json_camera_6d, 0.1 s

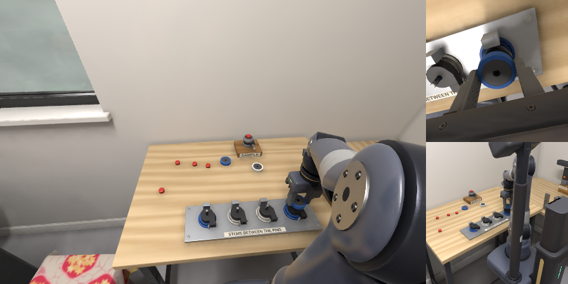R 279 190 569, 0 79 62, 100 -6 7, 49. Base. Camera 584, 0 -79 -62
{"arm": {"position": [0.279, 0.190, 0.569], "rotation": [-0.092, -0.615, 0.783, 0.996, -0.058, 0.072], "gripper": 0.049}, "base": [0.000, 0.000, 0.000]}

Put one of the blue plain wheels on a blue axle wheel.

{"arm": {"position": [0.280, 0.194, 0.572], "rotation": [-0.092, -0.616, 0.783, 0.996, -0.058, 0.071], "gripper": 0.039}, "base": [0.000, 0.000, 0.000]}
